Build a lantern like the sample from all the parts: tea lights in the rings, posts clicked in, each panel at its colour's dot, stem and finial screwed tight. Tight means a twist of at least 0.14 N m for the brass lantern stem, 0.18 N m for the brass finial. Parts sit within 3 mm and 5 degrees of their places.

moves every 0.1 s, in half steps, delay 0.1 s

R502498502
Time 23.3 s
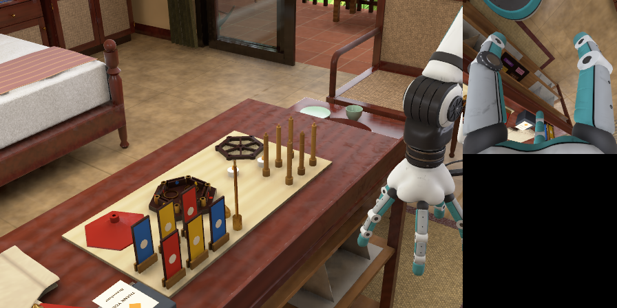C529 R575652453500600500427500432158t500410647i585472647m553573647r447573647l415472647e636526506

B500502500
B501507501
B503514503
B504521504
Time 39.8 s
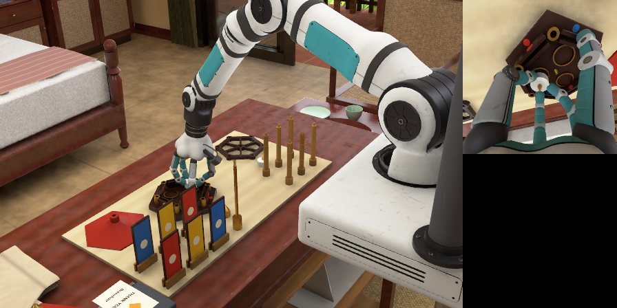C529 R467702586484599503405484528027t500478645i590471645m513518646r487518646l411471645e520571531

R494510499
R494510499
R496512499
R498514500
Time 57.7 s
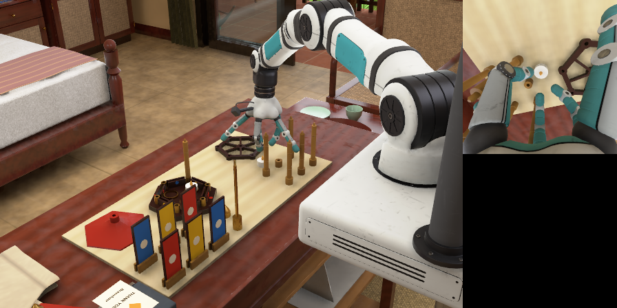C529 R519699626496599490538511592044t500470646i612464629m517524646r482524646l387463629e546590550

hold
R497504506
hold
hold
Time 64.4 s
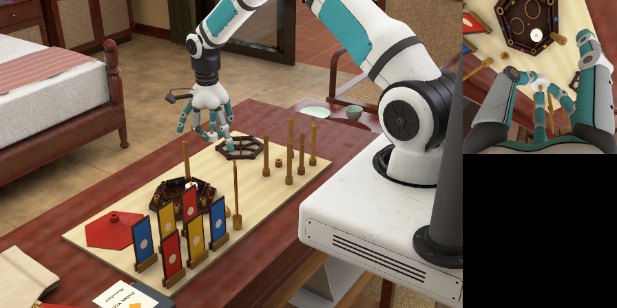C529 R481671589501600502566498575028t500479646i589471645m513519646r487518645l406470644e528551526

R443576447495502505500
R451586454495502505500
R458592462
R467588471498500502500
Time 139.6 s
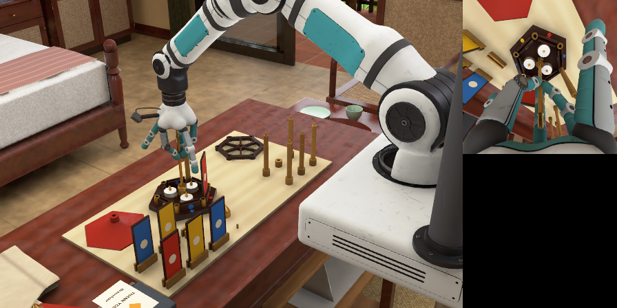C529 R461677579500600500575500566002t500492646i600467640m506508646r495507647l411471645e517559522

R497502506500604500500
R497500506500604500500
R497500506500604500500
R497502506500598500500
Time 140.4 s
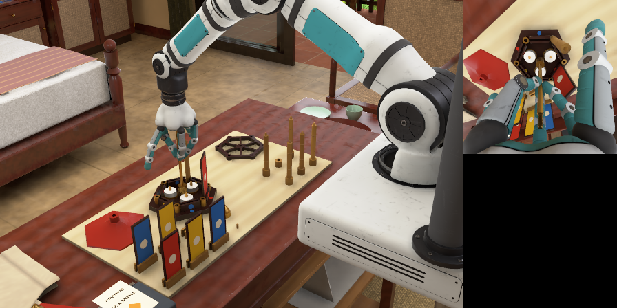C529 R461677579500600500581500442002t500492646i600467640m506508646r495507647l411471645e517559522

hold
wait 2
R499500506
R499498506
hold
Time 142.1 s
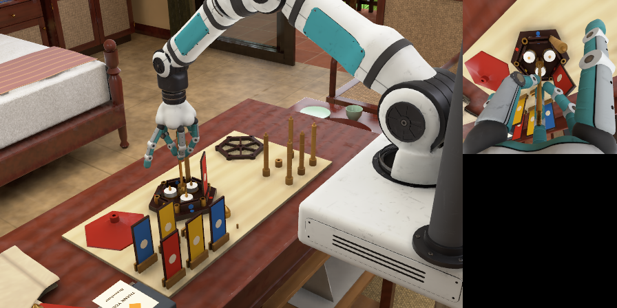C529 R461677579500600500581500441012t500486646i601467639m509511646r492511647l408470644e517559522

Ri507498494l486495490
Rt500501500i504499496l490496492
R497506504500482500500i503499497l494498495
R497506504500452500500
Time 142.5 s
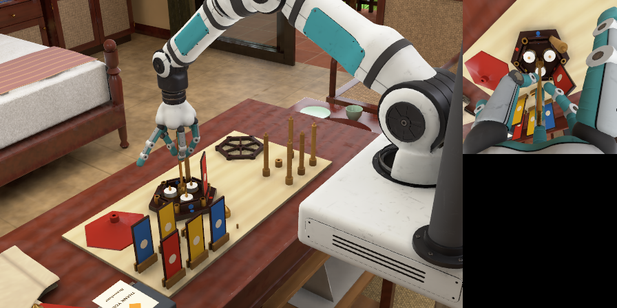C529 R461677579500600500582500443015t500484647i611464631m509512646r490513647l390464631e517559522

R497504504500426498500
R497502504500408498500
R496502501500398500500
R497504504500396500500
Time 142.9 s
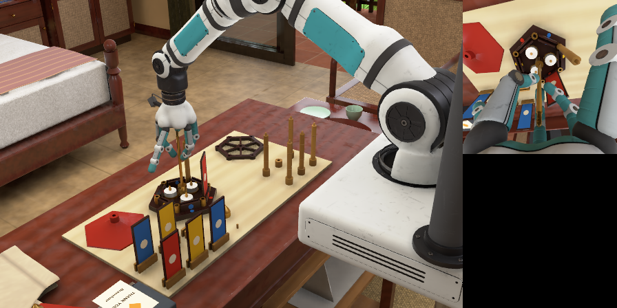C529 R461677579500600501600500498015t500485646i612464630m509512646r490513647l387463629e517559522

R497504504500398500500
R497504504498398500500
R497502504500396500500
R497504504500396500500
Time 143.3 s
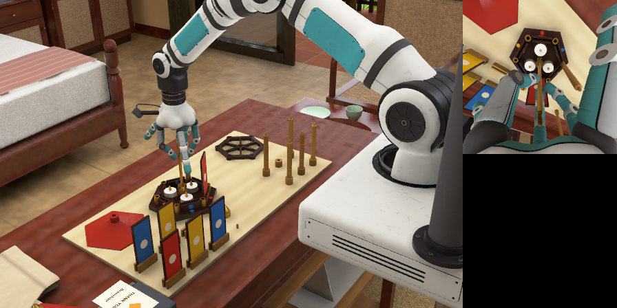C529 R461677579500600500578500562015t500485646i612464630m509512646r490513647l387463629e517559522

R497504504500396500500
R497504504500396500500
R497504504500396500500
R497504504500398500500
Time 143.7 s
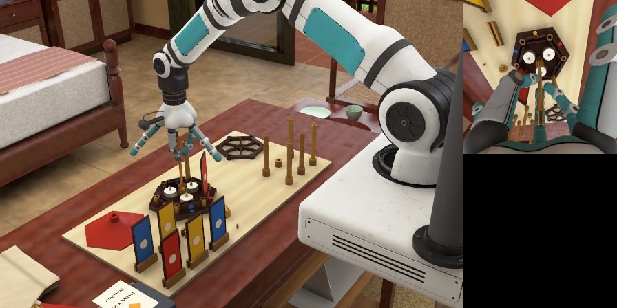C529 R461677579499600501500499600015t500485646i612464630m509512646r490513647l387463629e518559522

R497504504500398500500
R495502503500396498500
R495502503500396498500
R497504504500396500500
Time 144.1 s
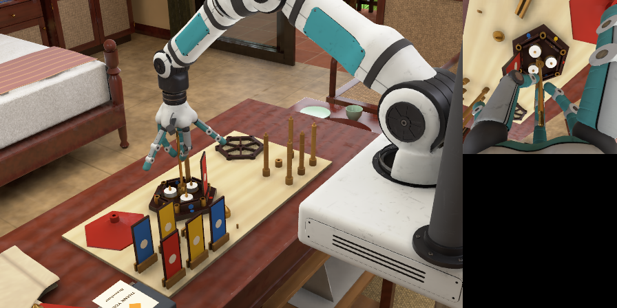C529 R461677579499600500437499577015t500485646i612464630m509512646r490513647l387463629e517559522

R497504504500396500500
R497504504500398500500
R497504504500398500500
R497504504500396500500
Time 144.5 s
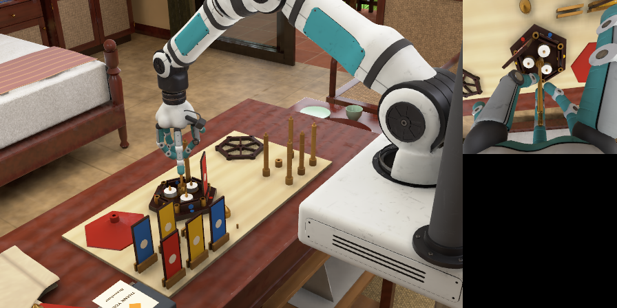C529 R461677579499600500400499510015t500485646i612464630m509512646r490513647l387463629e517559522

R497502504500396500500
R497504504500396498500
R497504504500396498500
R495504503500398500500
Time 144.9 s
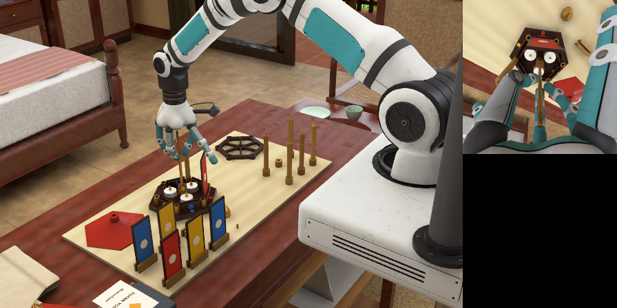C529 R461677579500600500423500436015t500485646i612464630m509512646r490513647l387463629e517559522

R495502505500398500500
R497502504500396500500
R497504504500396500500
R497504504500400500500
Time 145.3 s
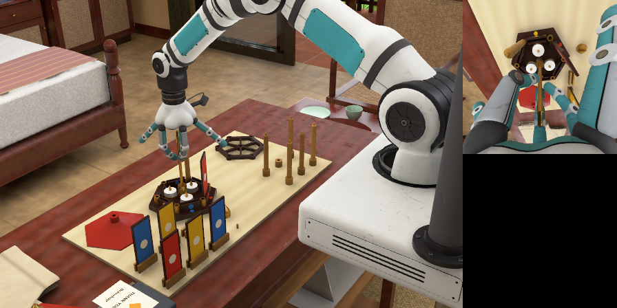C529 R461677579500600500501500400015t500485646i612464630m509512646r490513647l387463629e517559522

R497504504500410500500
R497502504500430500500
R497502504500462500500
hold
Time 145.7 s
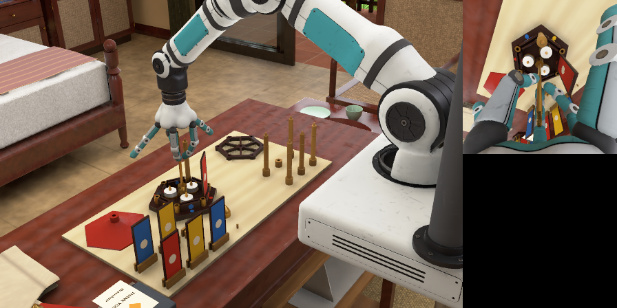C529 R461677579500600500557500418015t500485646i612464630m509512646r490513647l387463629e517559522

hold
hold
hold
R495506503
R495508503
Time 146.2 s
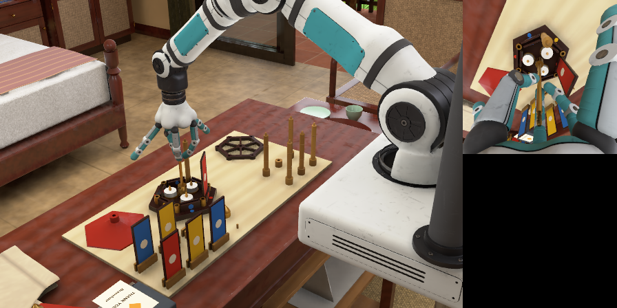C529 R461677579500600500559500419015t500485646i612464630m509512646r490513647l387463629e517559522

hold
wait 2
Rt500504500m498497500r502497500
Rt500505500r503496500
Rt500505500m497496500r503496500
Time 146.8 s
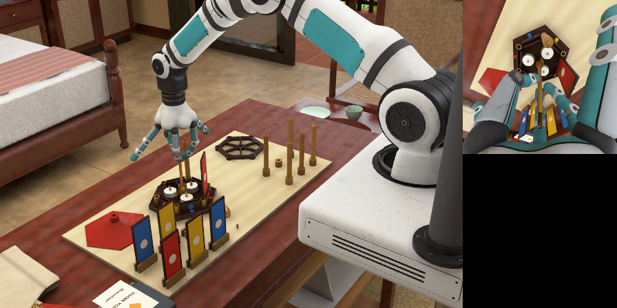C529 R461677579500600500559500419012t500487647i612464630m508512646r491512647l387463629e517559522

Rt500505500m497496500r503496500
Rt500501500m497496500r503495500
Rt500499500m499499500r504495500
Rt500508496i499500501m496495496r504495496
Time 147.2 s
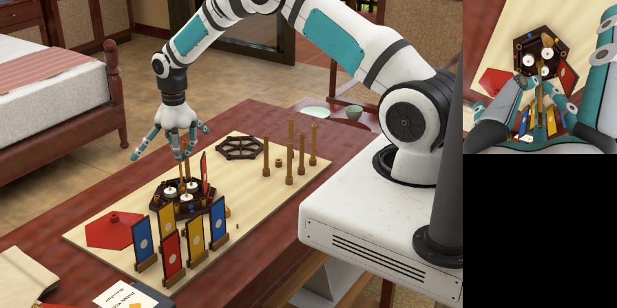C529 R461677579500600500559500419005t500490647i612464630m507509647r493509648l387463629e517559522

Rt500518489i495502504m491488491r509489490l503501503
Rt500523484i494502505m489485487r511485485l506502505
Rt500518488i494502505m491487490r510487489l506502506
R497502504500524500500i494502505l506502505
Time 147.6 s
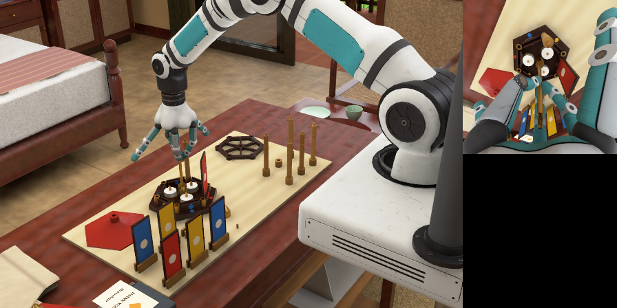C529 R461678579500600500559500419002t500491646i608465633m506508646r494508647l390464632e517560522

R497502504500556500500t500518488i494502505m490487489l506502505
R497502504500580500500i494502504m489486489r510486489l506502505
R497502504500594500500t500521485i494502504m488484487r511484487l506502504
R497502504500600500500t500523483i493502504m486482485r512481485l503501502
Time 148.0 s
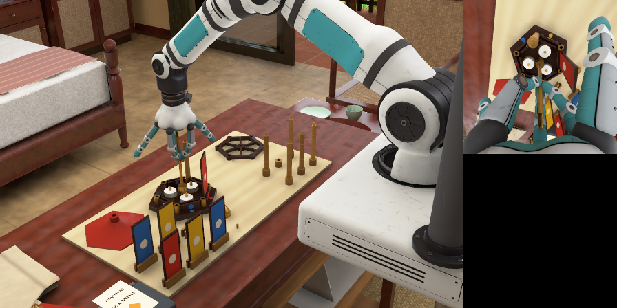C529 R461678579500600500526500403002t500492646i602467638m506507646r495508646l397467638e517559522

R497502504500604500500i493502504
R497502504500604500500i493502504m486483485l503501502
R497502504498604500500i494502503
R497502504498604502500
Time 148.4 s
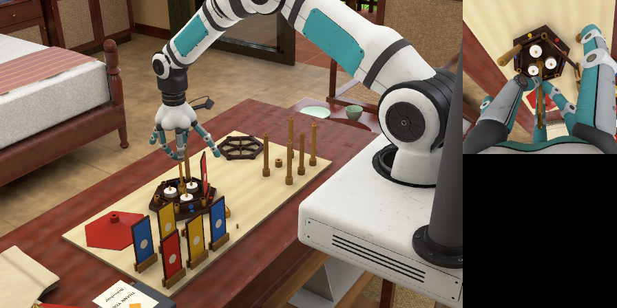C529 R461678579500600500442500418002t500492646i593470643m507507646r496508646l401468641e517560523

R497502504500604500500
R497502504500602500500
R495502503500602500500i499500501m485484485r510480485
R497502504500604500500
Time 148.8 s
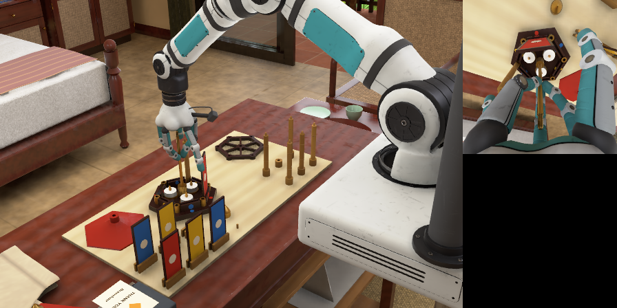C529 R461678579499600500401499483002t500492646i590471644m507507646r496508646l403469642e517559522

R497502504500604500500
R497502504498604500500
R495502503498604500500
R497502504500604500500
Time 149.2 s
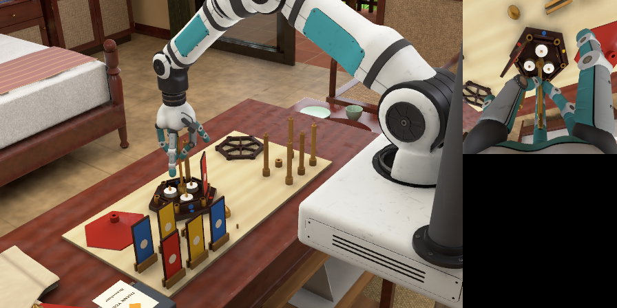C529 R461678579500600500419500559002t500492646i590471645m507507646r496508646l403469642e517559522

R497502504500604500500
R497502506500602500500t501523483r509480485l501500500
R497500506500602500500
R497500504500604500500
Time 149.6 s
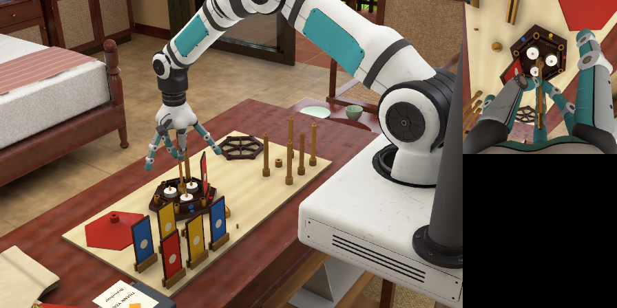C529 R461678579500600500475500597002t500492646i589471645m507507646r496508646l404469642e517559522

R497502504500604500500t501523483m484484485r509480485l503501502
R497502506500604500500
R497500506500604500500t501523483l503501502
R497500504500604500500t501523483l501500500
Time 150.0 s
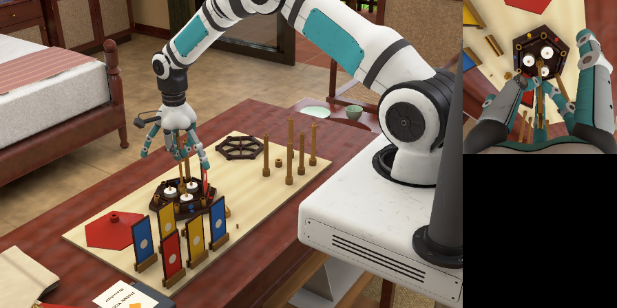C529 R461678579500600500559500581002t500492646i589471645m506507646r495508646l407470644e517559522

R497500504500604500500t501523483
R497500504500604500500t501523483
R497500504500602500500t501523483l502501501
R497500504500602500500t501523483l503501501
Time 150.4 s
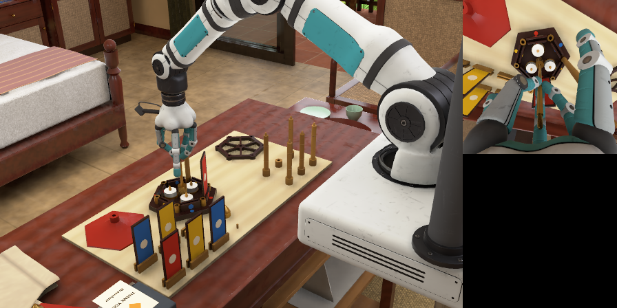C529 R461678579500600500599500515002t500492646i589471645m506507646r495508646l407470644e517559522

R497500504500598500500t502523483r509479485
R497500504500588500500t502523483l502501501
R497500504500566500500t502523483
R497500504500532500500t502523483
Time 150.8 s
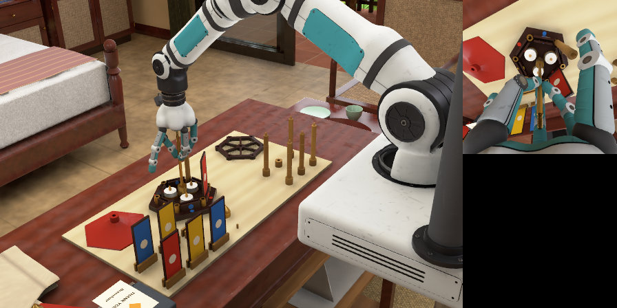C529 R461678579500600500589500453002t500492646i589471645m506507646r494508646l410471645e517559522

Rt502523483
Rt502523483
Rt502523483r510479484
Rt502523483m484484485
Rt502523483
R497498504t502523483
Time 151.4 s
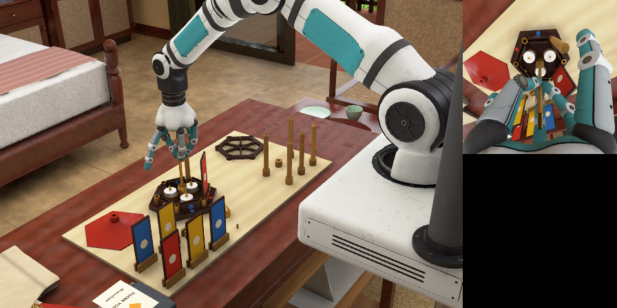C529 R461678579500600500581500442002t500492646i589471645m506507646r494508647l411471645e517559522

Rt502523483
Rt502523483
Rt502523483
Rt502523483
Rt501519487m487487488r509483488
Rt500508496m495495496r503493496
Rt500499500m500501500r499500500
hold
R497500504t500500499m500500499r500500499
Rt500500499m500500499r500500499
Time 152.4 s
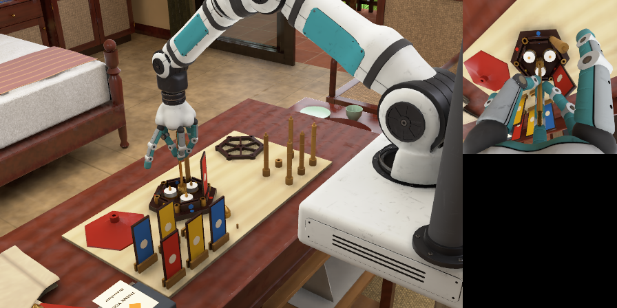C529 R461677579500600500581500442006t500489647i589471645m507509647r493509647l411471645e517559522

Rt500498499m501502499r499502499
Rt500496499m503504499r498504499
hold
Rt500497500i510497495m501502500r499502500l490497495
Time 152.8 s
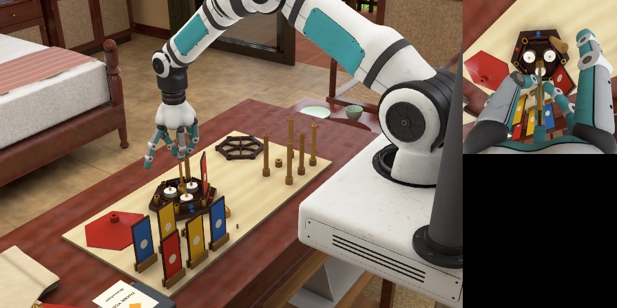C529 R461677579500600500581500442012t500486646i589471645m509511645r491512646l411471645e517559522

Rt500499501i516495490m500501501l487496492
Rt500499501i516495489l487496492
R497506504500496500500l488496491
R497506504500472500500i509497492l489496491
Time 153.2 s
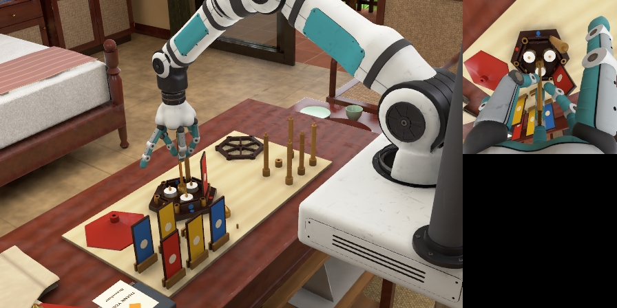C529 R461677579500600500582500443015t500485646i606465635m509512646r491513646l397467637e517559522

R497504504500442500500i507498494l491497493
R497502504500418500500l494498495
R497504504500404500500
R497504504500400500500
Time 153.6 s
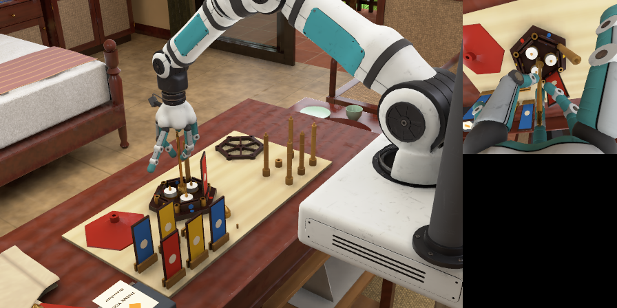C529 R461677579500600501600500496015t500485647i612463629m509512646r491513646l388464630e517559522

R497504504500398500500l499500499
R497502504500398500500
R497504504500398498500l497499497
R497504504500398498500
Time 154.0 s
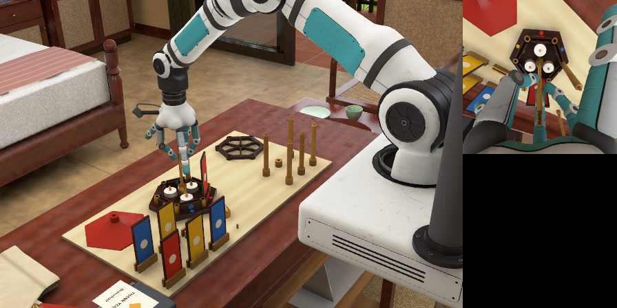C529 R461677579499600501580500560015t500485647i613463629m509512646r491513646l389464631e517559522

R495504503500398500500
R497502504500398500500
R497504504500398500500
R497504504498398500500
